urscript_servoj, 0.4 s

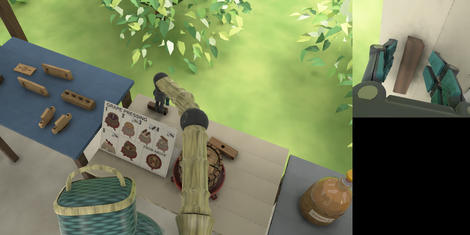R joints 98 -3 38 45 138 62 140, 976 39 798, 0 1 -100, -95 32 0, 60. Torso joints 632. Base. Camera -108 -192 2207, 58 8 -81, 14 -99 0
servoj([1.7106, -0.0533, 0.6555, 0.7770, 2.4132, 1.0902, 2.4426])
rq_move(119)
set_torso([0.632])
set_base([0.000, 0.000, 0.0000])

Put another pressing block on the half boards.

servoj([1.6850, -0.0584, 0.6546, 0.7544, 2.4083, 1.0848, 2.4367])
rq_move(210)
set_base([0.000, 0.000, -0.0003])
